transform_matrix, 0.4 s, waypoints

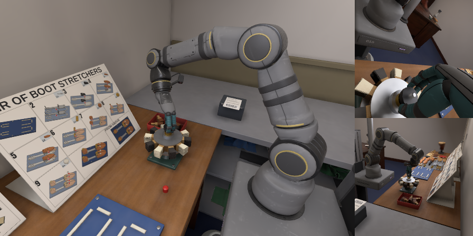R 415 -41 132, 0 -2 -100, -62 79 -1, 28, tips 13 18 105, 20 59 106, 5 59 105. Base. Camera 209 430 486, 30 -80 -53, -92 -38 6
matrix: -0.788 -0.616 -0.002 0.415 -0.616 0.787 -0.016 -0.041 0.012 -0.011 -1.000 0.132; gripper: 0.028; thumb: 0.013 0.018 0.105; index: 0.020 0.059 0.106; middle: 0.005 0.059 0.105
base: 0.000 0.000 0.000

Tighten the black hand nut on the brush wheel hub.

matrix: -0.988 -0.151 -0.010 0.415 -0.151 0.988 -0.014 -0.041 0.012 -0.012 -1.000 0.132; gripper: 0.011; thumb: 0.014 0.036 0.100; index: 0.019 0.053 0.103; middle: 0.005 0.052 0.102
